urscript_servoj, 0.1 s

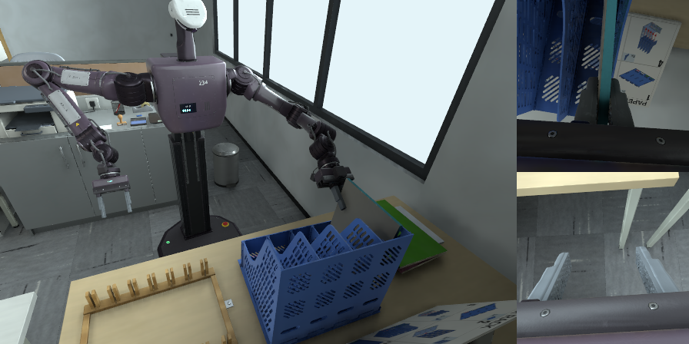R joints 70 119 -122 142 -1 -30 -102, 326 -362 96, 64 -4 -77, -6 -100 0, 70. L joints 49 46 -42 82 -32 -27 76, 752 262 228, 86 -17 -49, 14 99 -9, 10. Torso joints 724. Base. Camera 1183 -281 728, -74 41 -53, 46 89 4
servoj([1.2243, 2.0800, -2.1303, 2.4845, -0.0151, -0.5153, -1.7853]) # right
rq_move(93) # right
servoj([0.8541, 0.7961, -0.7325, 1.4353, -0.5528, -0.4748, 1.3256]) # left
rq_move(232) # left
set_torso([0.724])
set_base([0.000, 0.000, 0.0000])

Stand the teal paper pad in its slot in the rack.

servoj([1.2240, 2.0798, -2.1310, 2.4842, -0.0141, -0.5152, -1.7859]) # right
servoj([0.8382, 0.7936, -0.7342, 1.4287, -0.5332, -0.4633, 1.3189]) # left
rq_move(199) # left
